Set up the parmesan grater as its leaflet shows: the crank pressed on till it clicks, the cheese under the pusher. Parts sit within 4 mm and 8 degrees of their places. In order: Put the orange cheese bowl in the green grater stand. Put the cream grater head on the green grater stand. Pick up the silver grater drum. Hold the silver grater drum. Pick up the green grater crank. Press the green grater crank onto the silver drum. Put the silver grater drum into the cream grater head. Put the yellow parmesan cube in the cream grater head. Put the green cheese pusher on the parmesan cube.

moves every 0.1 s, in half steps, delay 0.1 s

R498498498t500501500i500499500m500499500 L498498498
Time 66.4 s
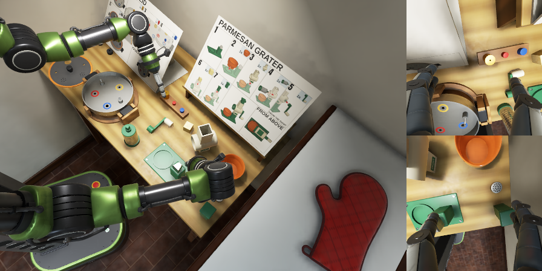C564 R518711310510599504565497424126t500425646i512574647m488574647e441643271 L472714412509600498550494414126t500575645i512426647m488426647e386647382

R496486500502504498500t500503501i500498501m500498501 L495486492
R494468505503512494500t500511504i500492503m500492503 L490470481
R491438509505522487500t500504501i500497501m500497501 L490444463
R489406513506534481500t500510503i500492502m500492502 L494418444
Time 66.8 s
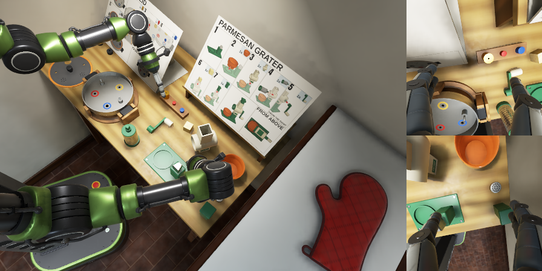C564 R518708310512599505562497422121t500431648i512569648m488569648e439644271 L471712411509600498550494414126t500575645i512426647m488426647e385648381

R485386516508542477500t500516503i500487503m500487503 L509406429
R485376516510546475500t500494498i500505498m500505498 L532406420
R485388516510540477500t500497499i500503499m500503499 L545422425
R489408513508534481500t500488496i500509497m500509497 L548440439
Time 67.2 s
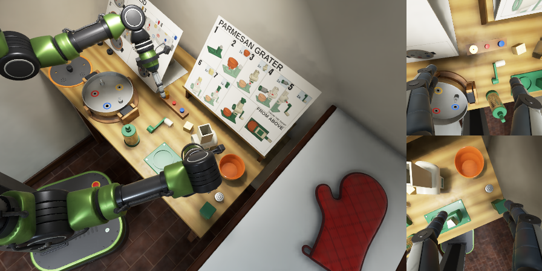C564 R516691312525597505543493410112t500436649i512565649m488565649e430648269 L474698400509600498550494414126t500575645i512426647m488426647e383649377

R493438511507522487500i500504498m500504498 L536462460
L520478478
hold
R496494498500502498500
